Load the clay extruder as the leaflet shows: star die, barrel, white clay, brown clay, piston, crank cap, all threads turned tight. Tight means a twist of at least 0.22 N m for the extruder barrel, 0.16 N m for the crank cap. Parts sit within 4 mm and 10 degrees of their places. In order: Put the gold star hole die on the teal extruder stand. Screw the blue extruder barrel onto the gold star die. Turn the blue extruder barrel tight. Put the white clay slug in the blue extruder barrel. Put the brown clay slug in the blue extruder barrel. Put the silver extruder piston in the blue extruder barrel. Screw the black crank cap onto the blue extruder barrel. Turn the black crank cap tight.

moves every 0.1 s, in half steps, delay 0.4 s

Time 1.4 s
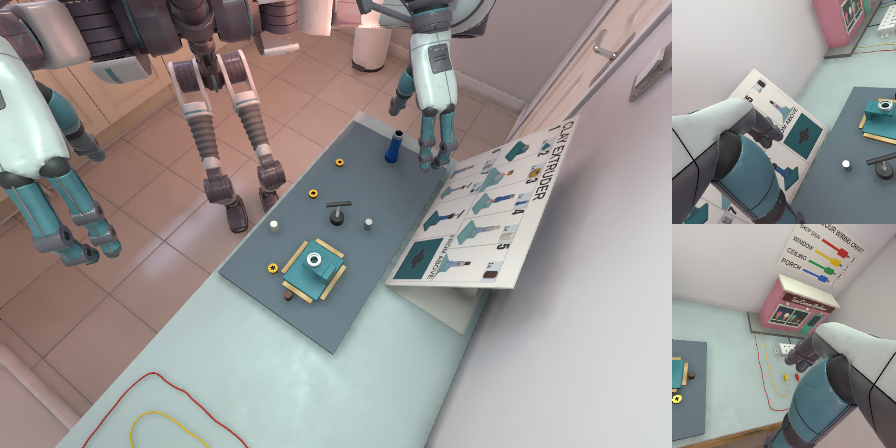C562 R434584302499600500537500407119t521486652i530630654m506630655e319577330 L543612359500600500464500593119t522514652i530370654m506370654e592613466

hold
Ri499500500m500498500
Ri497500500m500476498
Ri494500500m501446482
Ri493500499m502433454
Rm502451448
Rm502478463
Rm501495485
Rm501498492
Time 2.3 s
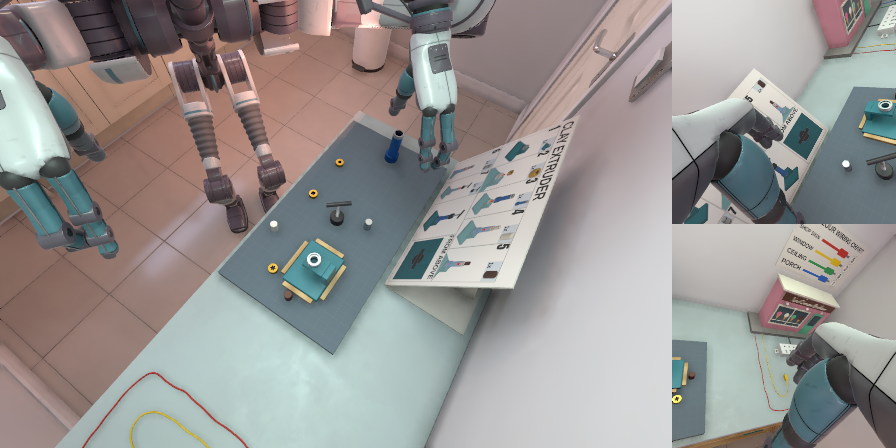C562 R434584302499600500537500407102t521486652i526629653m506589645e319577330 L543612359500600500464500593119t522514652i530370654m506370654e592613466

Ri499499500m500500494
R508512503500502500500t500503501i499496500
R521534505500504500500t500507501i500493500
R536558510500514500500t500510501i500493499
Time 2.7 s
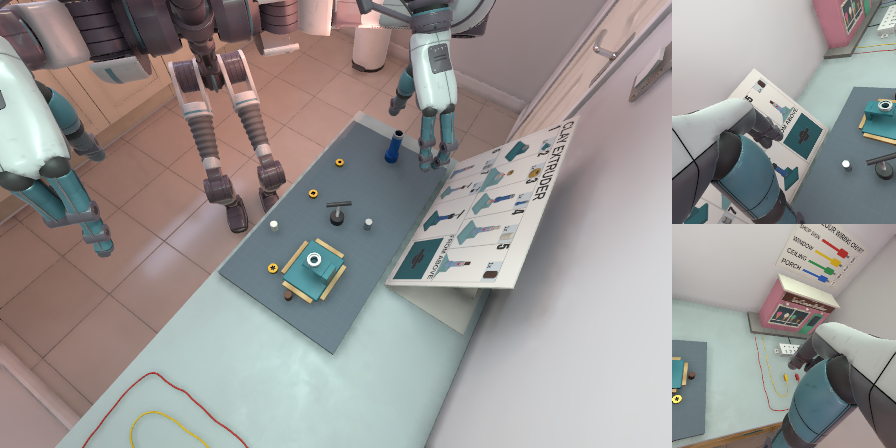C562 R434584302499600500537500407083t521486652i522625654m508554599e319577330 L543612359500600500464500593119t522514652i530370654m506370654e592613466

R549578512500526500500t500511501i500493499
R558588515500534500500t500510500i500493499
R559592516500536500500t500510500i500492500e566500471
R559590516500536500500t500511500i500490496e573496473
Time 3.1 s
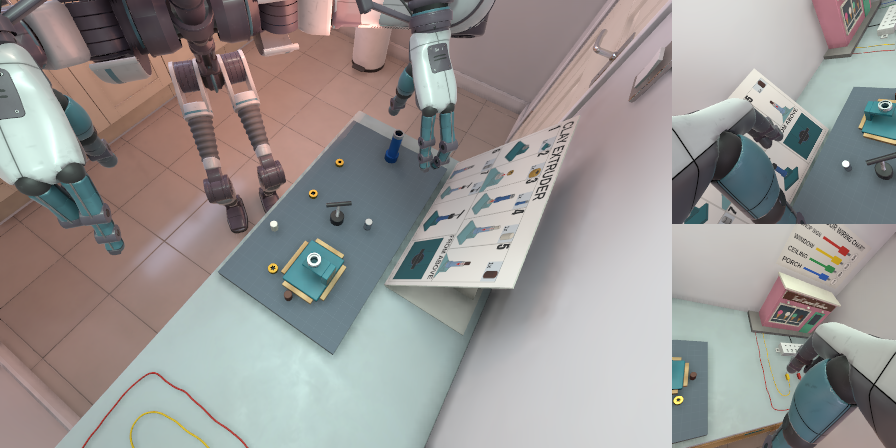C562 R437588302499600500535500406074t522491653i521617656m508554593e321577329 L543612359500600500464500593119t522514652i530370654m506370654e592613466

R557590517500538500500t500510499i501489491e579504470
R557590517500538500500t500510493i502490485e589504472
R559592516500538500500t502510486i503491484e590484482
R558590515499538501500t502510483i502491490e591478486
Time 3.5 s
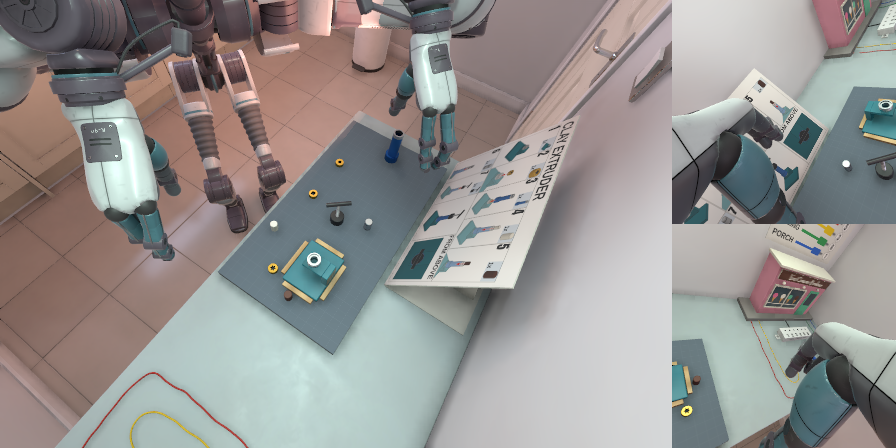C562 R448605305500600500512500401056t522504653i522608655m508554593e331579324 L543612359500600500464500593119t522514652i530370654m506370654e592613466

R556588516499538501500t502506487i501496496e596472492
R556590516500536500500t500506492i500497499e601482493
R555592515500536500500t500505497i500497500e599480498
R546594511500536500500e596494498
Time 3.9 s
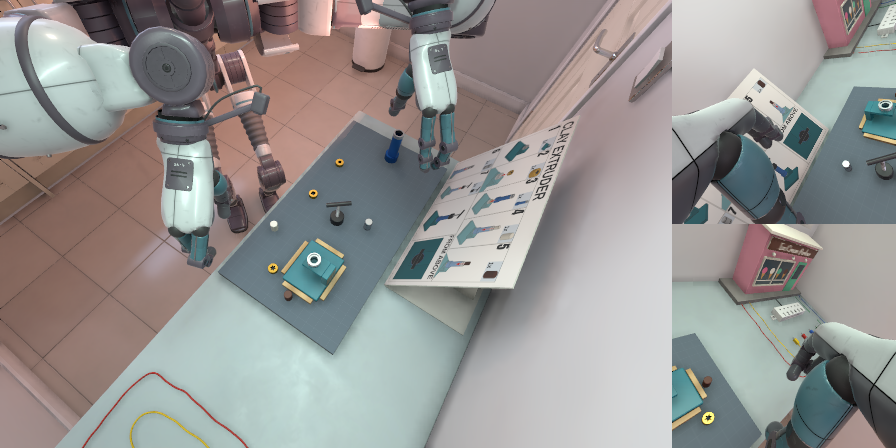C562 R460624308500600501485501401034t523519644i524593637m508554593e348578319 L543612358500600501464499593119t522514652i530370654m506370654e592613466

R536594510499534499500e588490503
R522586506499524499500t500502500i500499500e565500502
R510566502t500500499e535514497
R501540501500502500500t500502499i500497499m500500498
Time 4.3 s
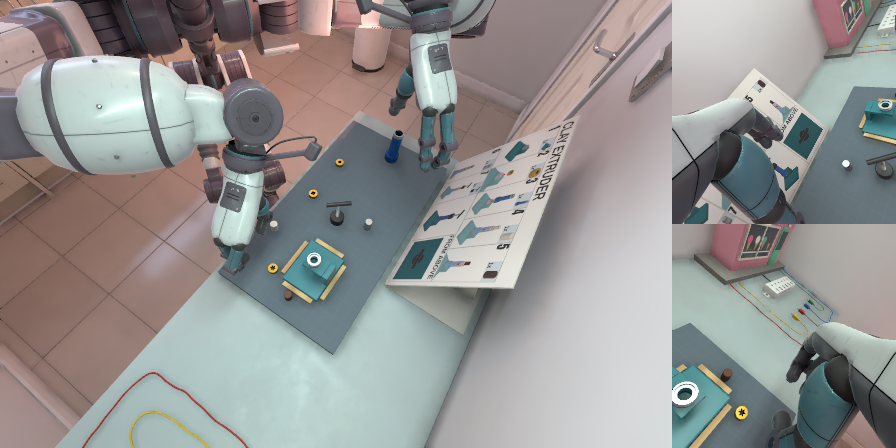C562 R471642312500600500460500408025t524526633i525588635m508554593e368574317 L543612359500600500464500593119t522514652i530370654m506370654e592613466

R497516500t500501500i500500499m500500499
Ri500499499
Rt500501500i500501500m500500501
Rt500501500
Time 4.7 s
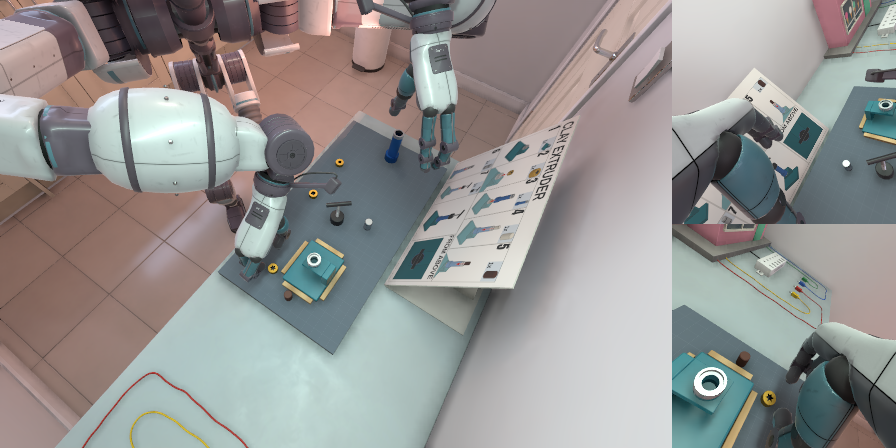C562 R475658313500600500447500415022t524528633i525586635m508554593e381574317 L543612359500600500464500593119t522514652i530370654m506370654e592613466

hold
hold
hold
R501504499
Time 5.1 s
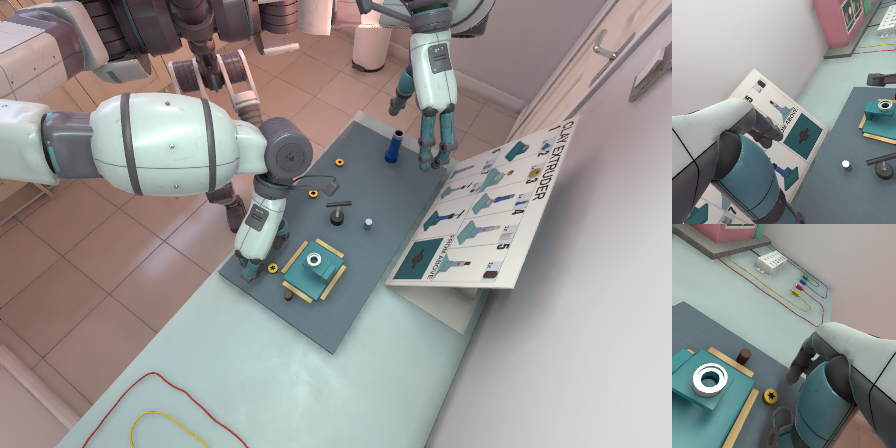C562 R475659313500600500448500415020t524529633i525586635m508554593e381576317 L543612359500600500464500593119t522514652i530370654m506370654e592613466

R502508496
R502512493
R502510493
R502510493
R503508494
R503510494
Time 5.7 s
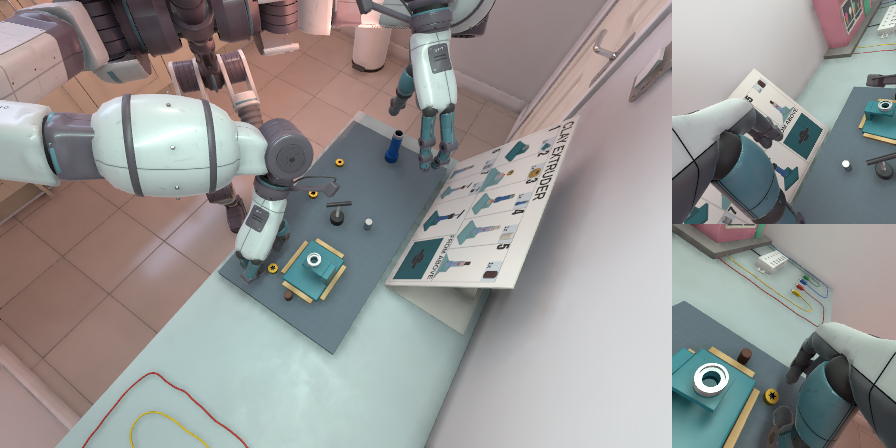C562 R475660312500600500448500415020t524530633i525586635m508554593e382576317 L543612359500600500464500593119t522514652i530370654m506370654e592613467

R503510494
R500510494
R500510497
R500510497
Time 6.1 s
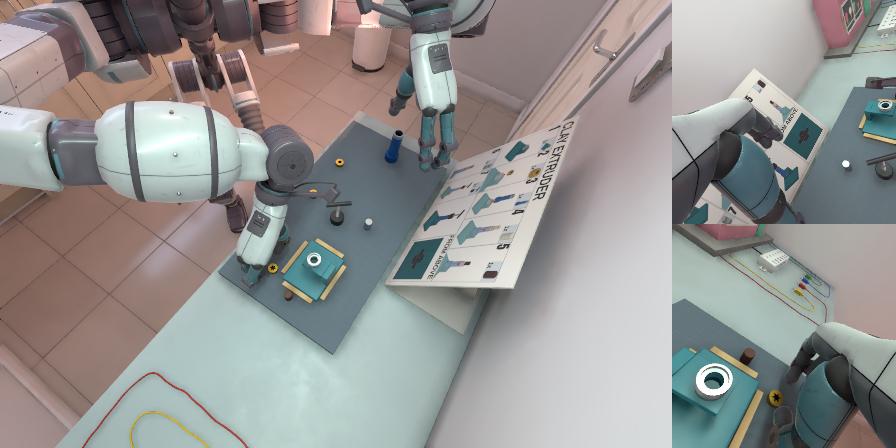C562 R475662311500600500448500415020t524530633i525586635m508554593e382577316 L543612359500600500464500593119t522514652i530370654m506370654e592613466

R500512500
R500512500
R500512500
R500512500
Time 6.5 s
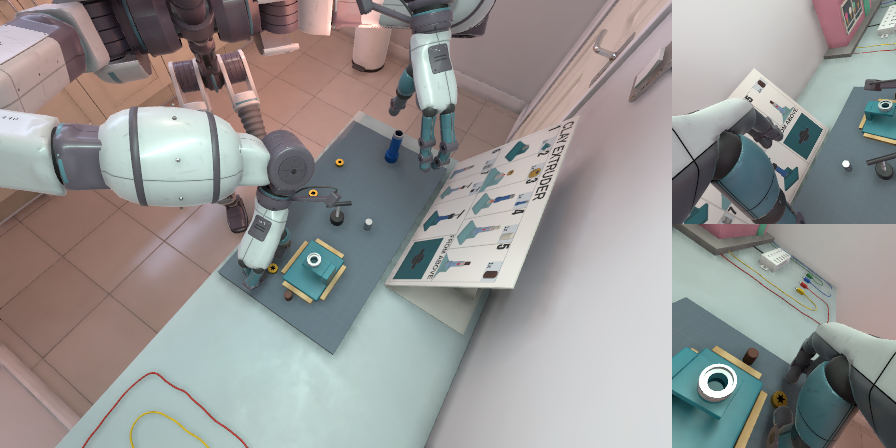C562 R476664310500600500448500415020t524530633i525586635m508554593e382579316 L543612359500600500464500593119t522514652i530370654m506370654e592613466

R500512500
R500512500
R500510500
R500500500
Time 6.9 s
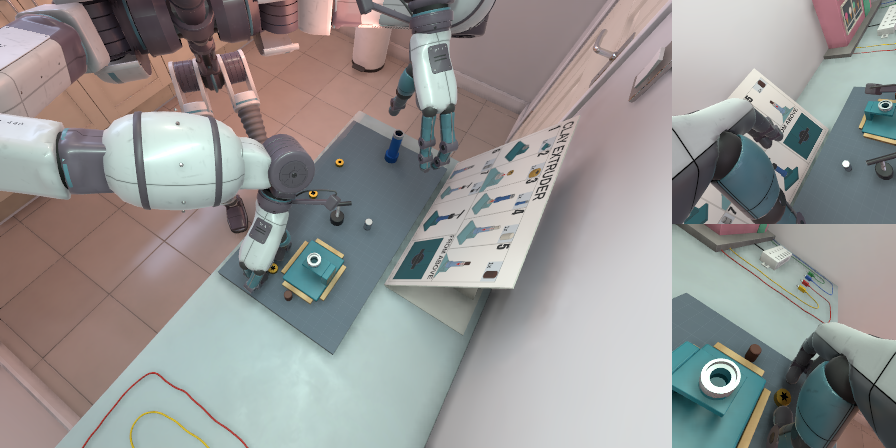C562 R476666310500600500448500415020t524530633i525586635m508554593e383580316 L543612359500600500464500593119t522514652i530370654m506370654e592613466

Ri500501501
hold
R500500500
hold
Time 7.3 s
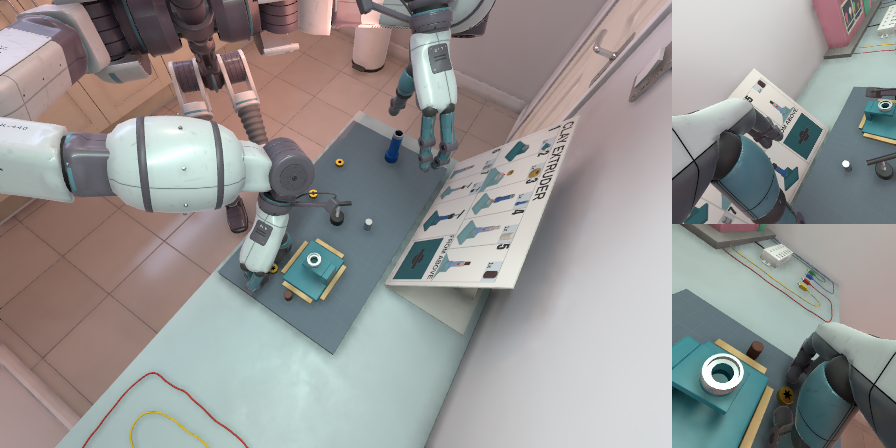C562 R476668310500600499447500415019t524530633i525585634m508554593e383581315 L543612359500600500464500593119t522514652i530370654m506370654e592613466

hold
R500494500
R500488500i499500501
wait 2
Ri500500499
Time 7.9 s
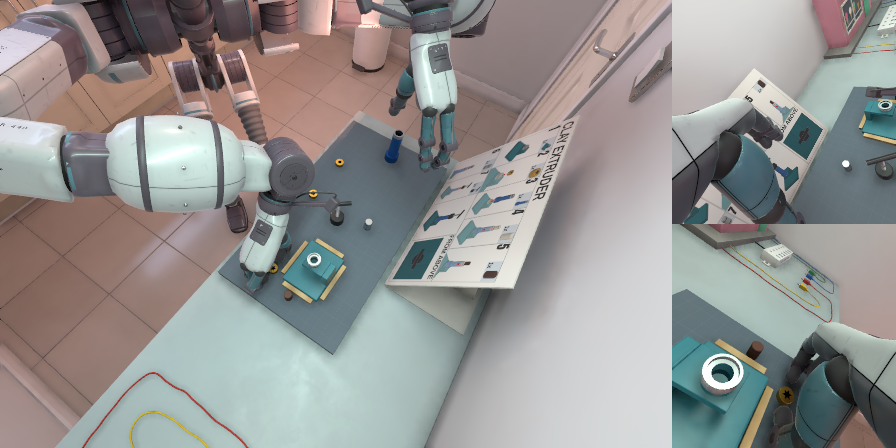C562 R476668310500600500448500415020t524530633i526586635m508554593e383581315 L543612359500600500464500593119t522514652i530370654m506370654e592613467

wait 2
Rt500503500i500496500
Rt500505500
Ri500496500
Ri500495500
hold
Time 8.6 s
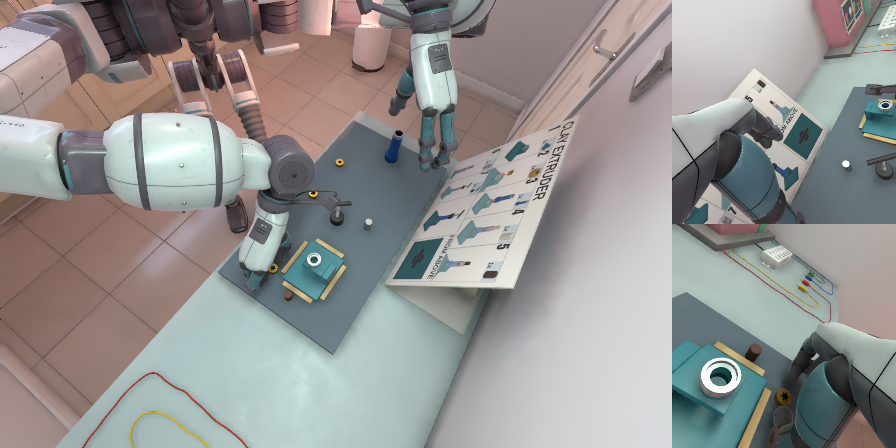C562 R476667310500600500448500415020t524530633i525586635m508554593e383580316 L543612359500600500464500593119t522514652i530370654m506370654e592613466

Rt500501500i501495500
Rt500502500i501495500
Rt500503500i500495500
Rt500503500i500495500
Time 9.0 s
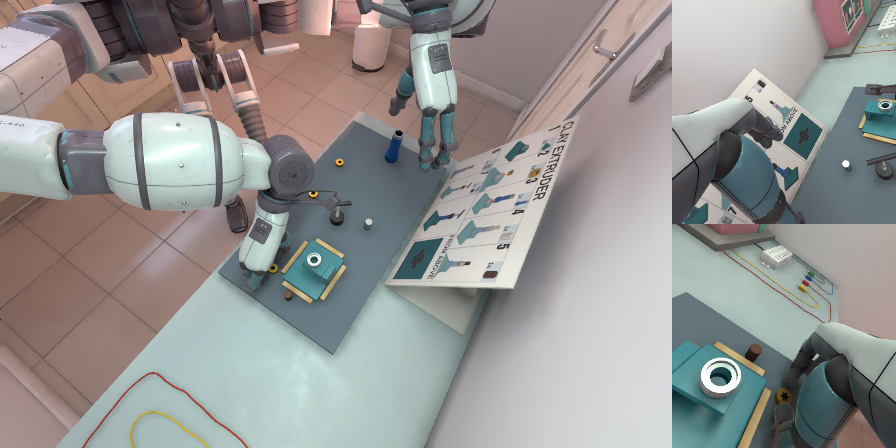C562 R476667310500600500448500415013t524535633i526581635m508554593e383580316 L543612359500600500464500593119t522514652i530370654m506370654e592613466

Rt500503500i500495500
Rt500504500i501495500
Rt500500499i500499499
Rt501503498i501497498m500500497
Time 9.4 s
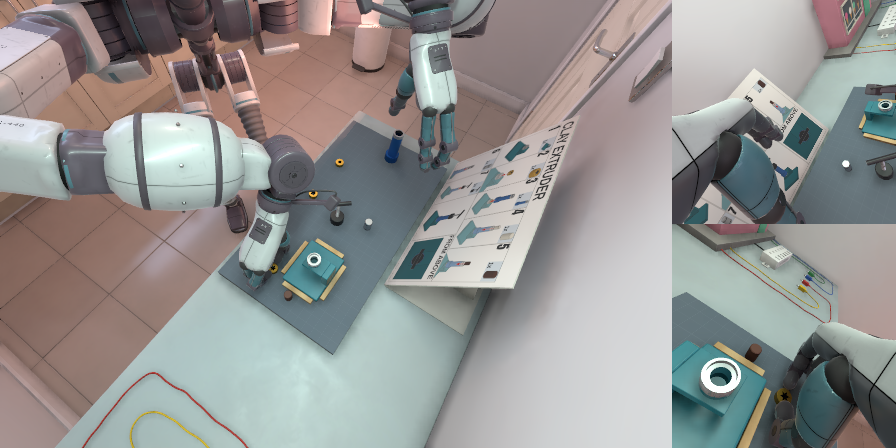C562 R476667310500600500448500415008t524537633i527575635m508554593e383580316 L543612359500600500464500593119t522514652i530370654m506370654e592613466

Rt501504497i501496497m500499496
hold
Rt501506498i501494498m500500496
Rt500506498m500500496
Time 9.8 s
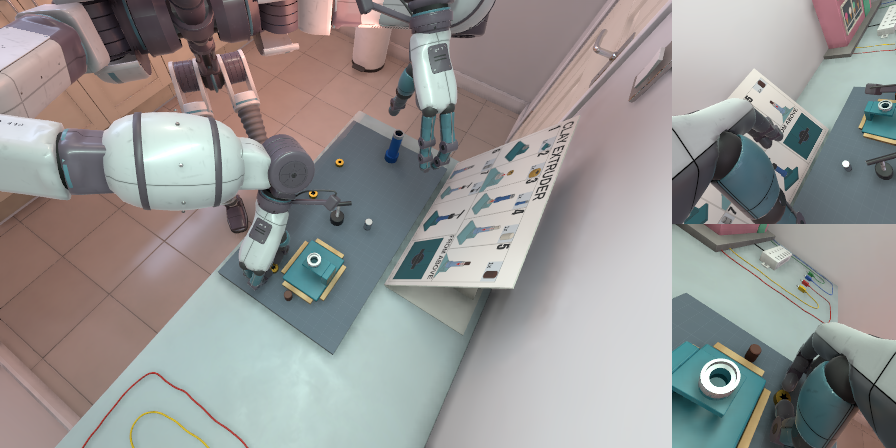C562 R476666310500600500448500415005t524538634i527573636m508554593e383580316 L543612359500600500464500593119t522514652i530370654m506370654e592613466

Rm500500496
Rm500500496
R500496500
R500474500501498501500m500500496
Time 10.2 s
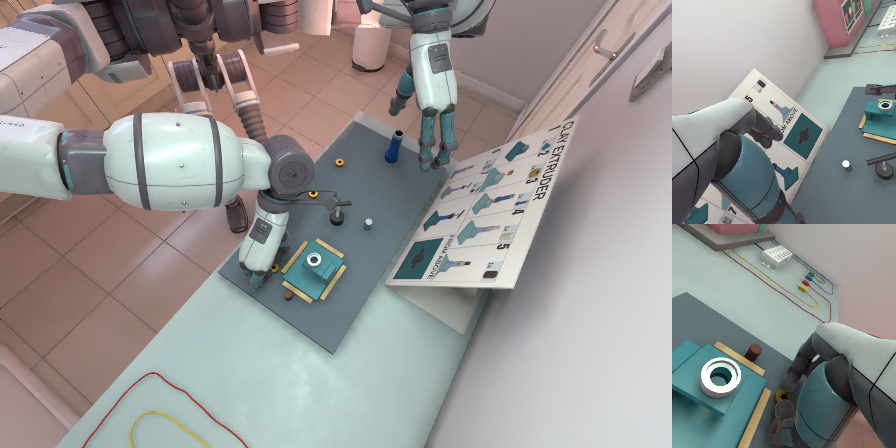C562 R476667310500600500448500415005t524538633i527573635m508554589e383580316 L543612359500600500464500593119t522514652i530370654m506370654e592613467

R501446499500496500500
R506414500500492500500t501506498m500501497
R511400500500488500500
R540406498500486500500e512452519
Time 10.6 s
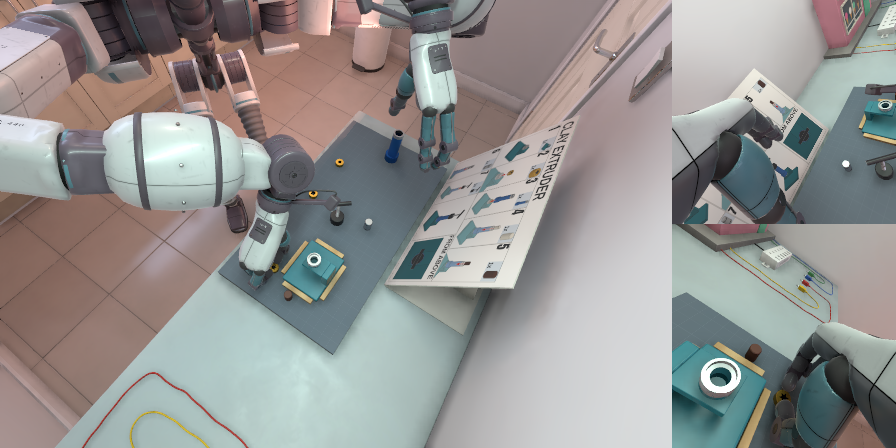C562 R476666310500600500448500415005t524538633i527573636m508554583e383580316 L543612359500600500464500593119t522514652i530370654m506370654e592613467

R568428497500486500500m500501499e545462518
R594456495500486500500
R599482495500488500500
R571514497500492500500
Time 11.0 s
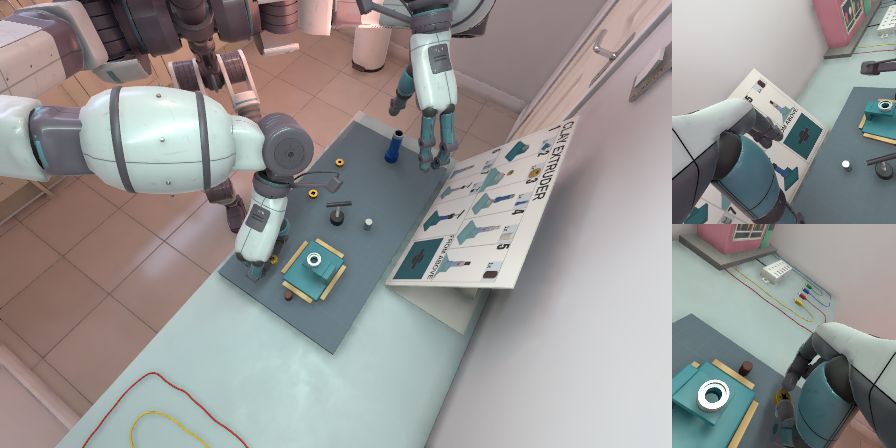C562 R477651310500600500452500412005t524538633i527573636m508555580e380573318 L543612359500600500464500593119t522514652i530370654m506370654e592613466

R535532500
R507528499499498499500
hold
hold
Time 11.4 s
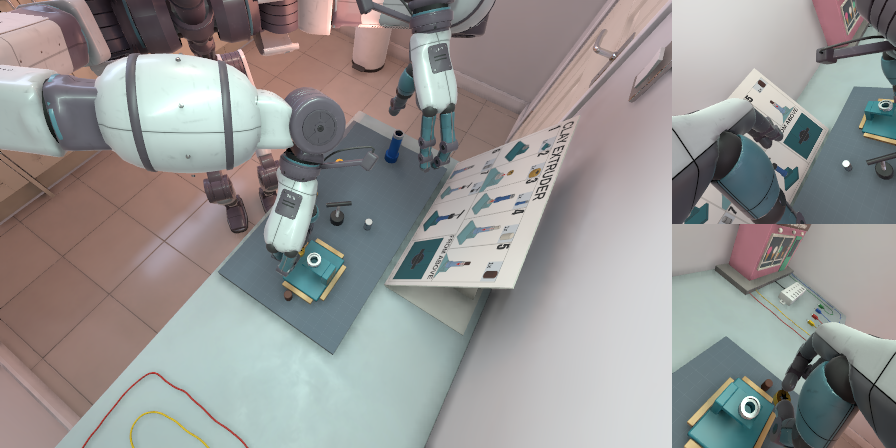C562 R493641309499600500461500408006t524538634i527573636m508556579e392568321 L543612359500600500464500593119t522514652i530370654m506370654e592612466

hold
hold
R500504500
R500506500
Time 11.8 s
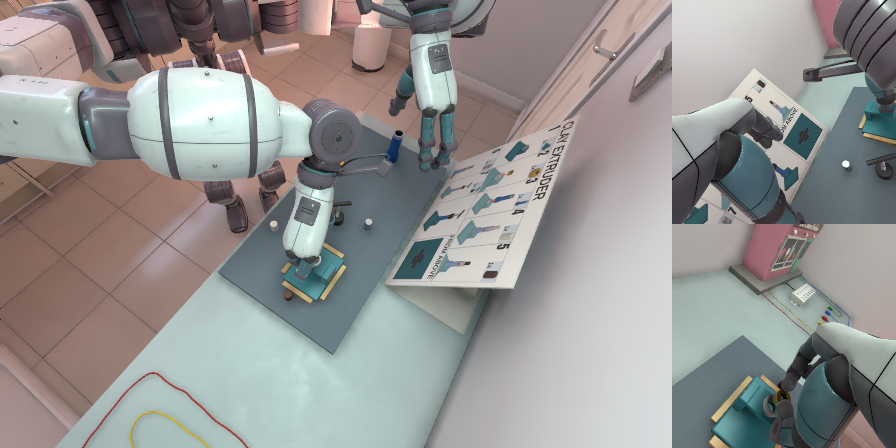C562 R497645309499600500462500407006t524538634i527573636m508556579e396571321 L543612358500600500464500593119t522514652i530370654m506370654e591612466

R501510501
R503510500
R501510501
R500510500
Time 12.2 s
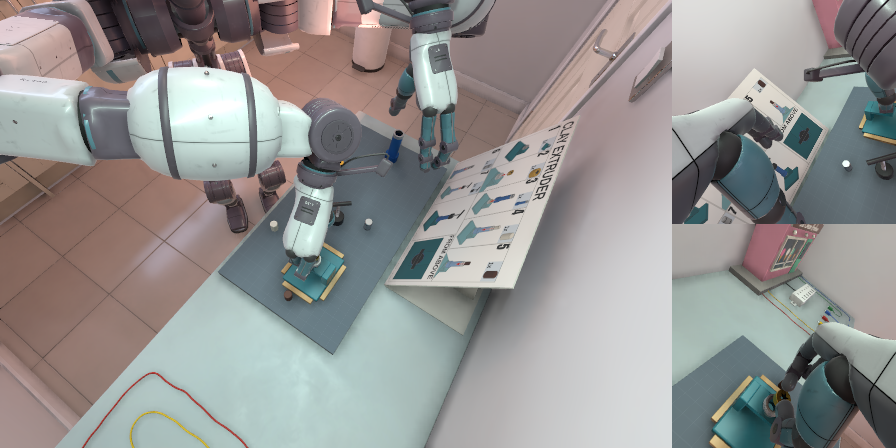C562 R498645309500600500462500407006t524538634i527573636m508556579e396571321 L543612359500600500464500593119t522514652i530370654m506370654e592612467

R500510500
R500510500
R500510500
R500510500
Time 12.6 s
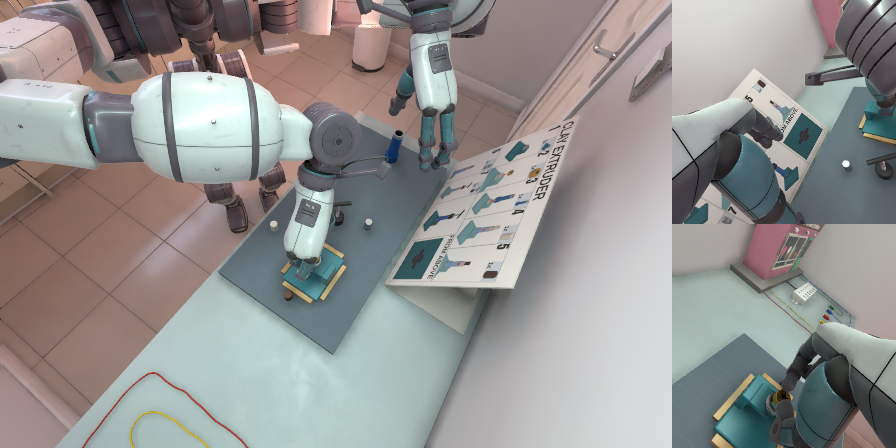C562 R498647309500600500462500407006t524538634i527573636m508556579e397572320 L543612359500600500464500593119t522514652i530370654m506370654e591612467

R500508500
hold
R500500500
hold
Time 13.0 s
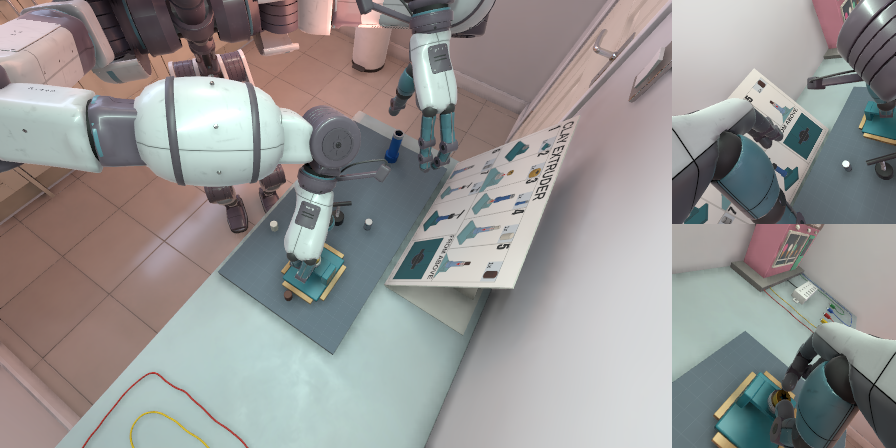C562 R498649309500600500462500407006t524538634i527573636m508556579e397573320 L543612359500600500464500593119t522514652i530370654m506370654e591612467

hold
hold
hold
hold
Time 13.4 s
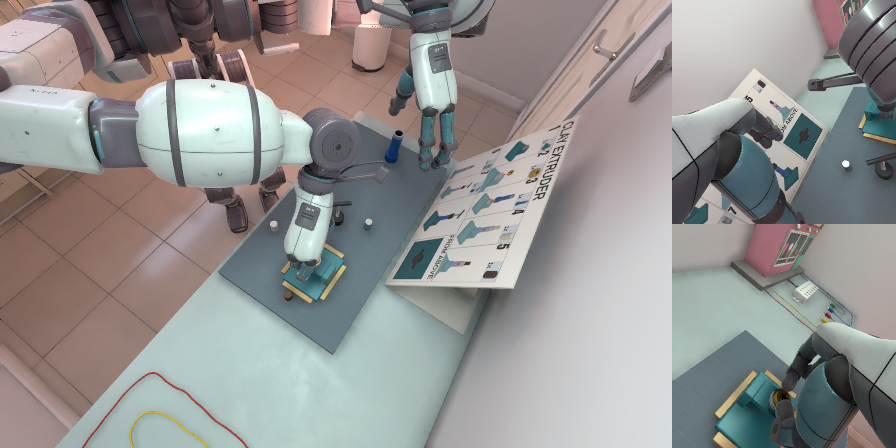C562 R498650309500600500462500407006t524538634i527573636m508556579e397573320 L543612359500600500464500593119t522514652i530370654m506370654e591612467

R501500501500502500500t501504499i500496498
R501500501500504500500t500502499i500499499
R500500500500502500500t500499500i500501500
R500500500500498500500
R500498500500496500500t500498500i500501500
R500496500t500497500i499505500m500499504
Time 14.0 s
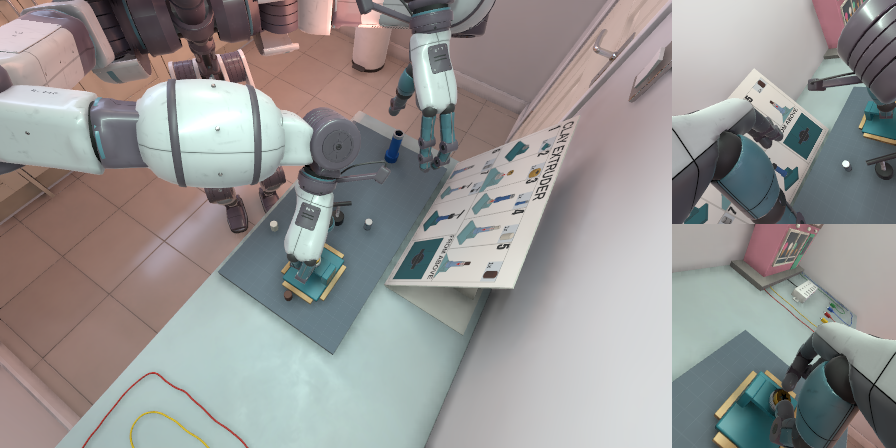C562 R498650309500600500462500408006t524538634i527573636m508556579e397573320 L543612359500600500464500593119t522514652i530370654m506370654e592612467

R500480500t500495500i499508500m500499507
R500466500t500494500i499509500m500500507
R500458500t500496500m500500508
R500464500t500499500m500500507
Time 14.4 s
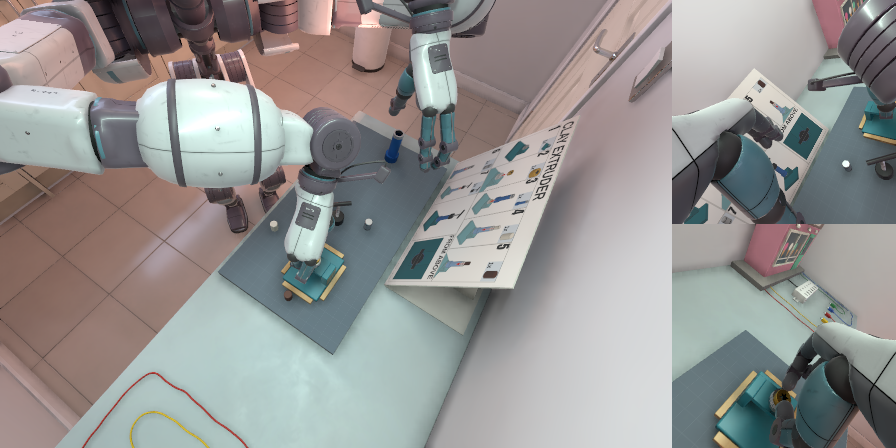C562 R498650309500600500463500407008t524537634i527574636m508556579e397573320 L543612359500600500464500593119t522514652i530370654m506370654e591612467

R500476500t500501500i500501499m500499505
Rm500500503
Rt500501500
Rm500500501
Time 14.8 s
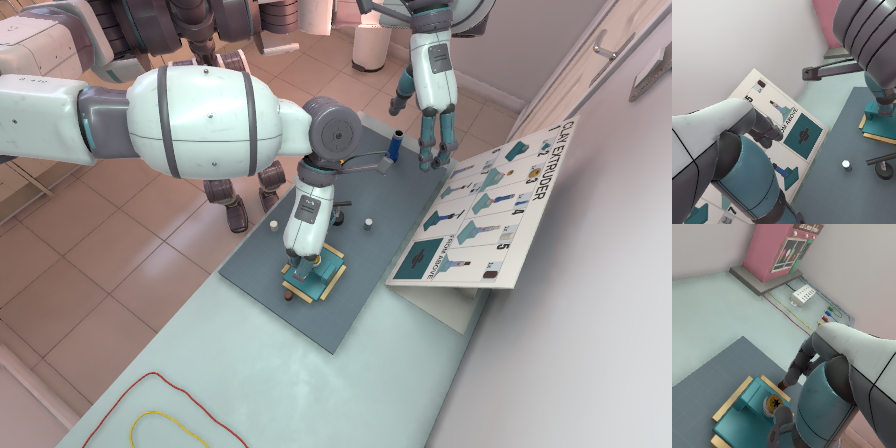C562 R498644310500600500463500407018t524531633i526583636m508555589e396571321 L543612359500600500464500593119t522514652i530370654m506370654e592612467

hold
hold
Li501500500
Li502500500m502500500
Li503500500m503500500
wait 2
Li501500500
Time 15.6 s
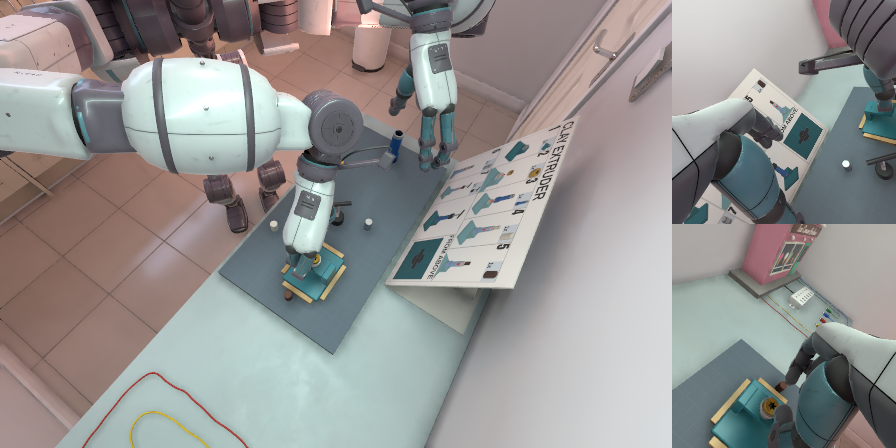C562 R498642310500600500463500407016t524532634i526584635m508554593e396570321 L543612359500600500464500593119t522514652i530370654m506370654e591612467

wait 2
R496478496t500499500i499501500 L504512521500502500500t500497501i500506501m500503500
R486454488 L507524546500506500500t500494501i500510501m500507500
R464440471i500501500 L512536571500512500500t500490501i500512500m500510500
R441442454 L513542587500518500500t500489501i500510500m500511500
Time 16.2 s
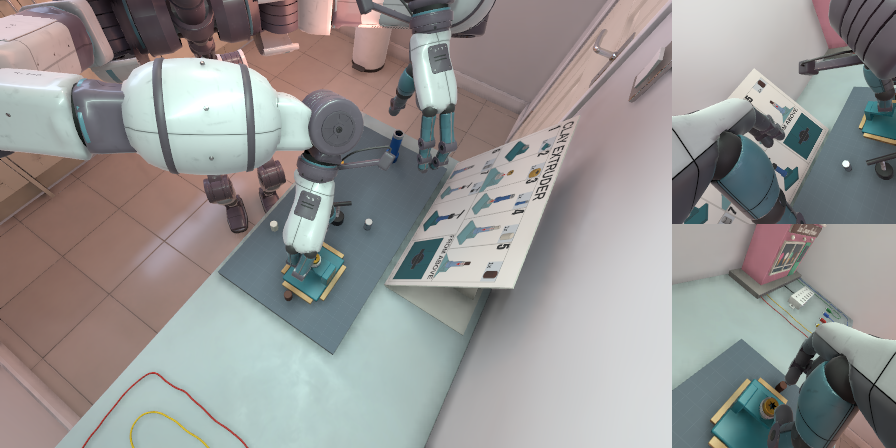C562 R498642310500600500463500407016t524532634i526584635m508554593e396570321 L543612359500600500464500593119t522514652i534371654m509370654e591612467

R427452440 L514548594500520500500t500490500i500510500m500511500
R422460434e418486500 L514550594500518500500t500490500i500510500m500511500
R422464434e416490501 L514552591499518501500t500489500i500511500m500511500
R422464434e419490504 L514550585499518501500t499489500i500511500m500511500
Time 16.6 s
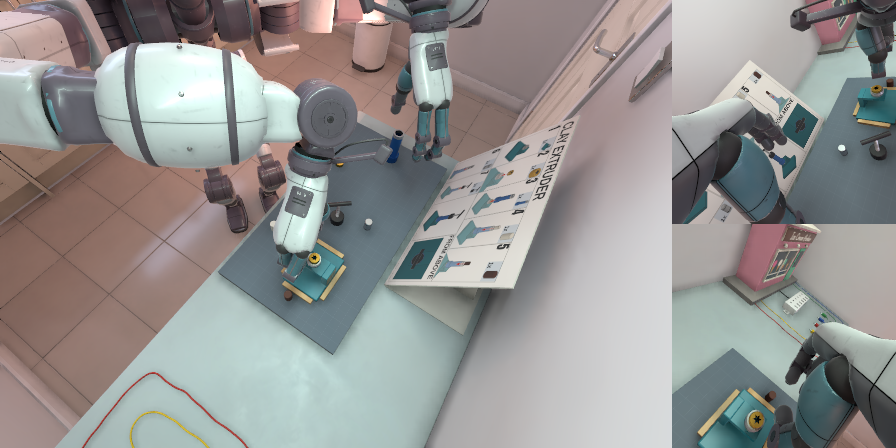C562 R493633305500600500463500407017t524532633i525585635m508554593e392567322 L545618369500600500469500595104t522505653i533383655m509378654e591613478

R422464434 L511546564500512503500t500489500i500511500m500511500
R422464434 L506538538501506501500t500490500i500511500m500511500e467488567
R420466432 L504524516t500491500i500511500m500511500
R422468431 L503510503t500491500i500505500m500511500
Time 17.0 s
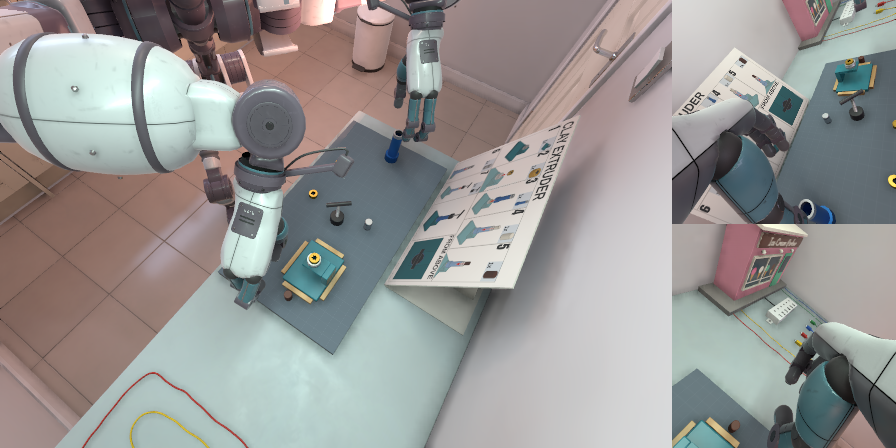C562 R478625292500600500463500407017t524532634i526585635m508554593e375564321 L547628387501600500482500598078t522492653i533396655m509392654e584609511

R422464434 Lt500491500i500505500m500505500
R423462435 Lt500492500m500505500
R424462437e444498514 Lt500496499i500505499m500503499
R427466440e450498514 Lt500501500i500501500m500501500
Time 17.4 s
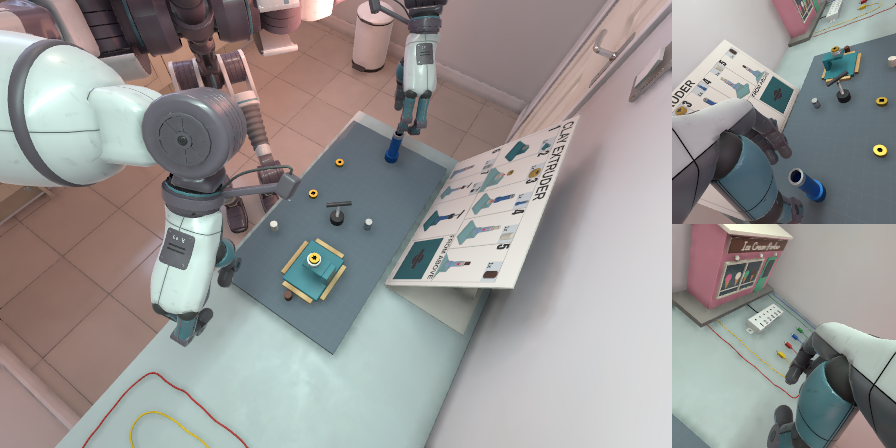C562 R462618279500600501463501407018t524532634i526585635m508554593e360564322 L548634394500600500486500599052t521480654i533409655m509406654e575605528

R439474450e460502510 Lt500500499
R457482463e473504506 Lt500492499i500503500m500503500
R478490479e487500504 Lt500499500i500499500m500501500
Lt500498500i500501500m500501500
